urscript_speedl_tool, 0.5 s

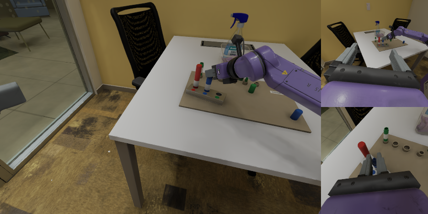R 201 290 556, -30 54 79, 93 -1 36, 17. L -227 102 189, 62 7 78, 76 20 -62, 94. Base. Camera 1127, 0 64 77, 100 0 0

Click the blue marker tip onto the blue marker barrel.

speedl(in_tool([0.038, -0.001, -0.027, 0.00, 0.00, 0.00]), a=5) # right
rq_move(254) # right
speedl(in_tool([0.000, 0.000, 0.000, 0.00, 0.00, 0.00]), a=5) # left
rq_move(0) # left
set_base([0.000, 0.000, 0.000])
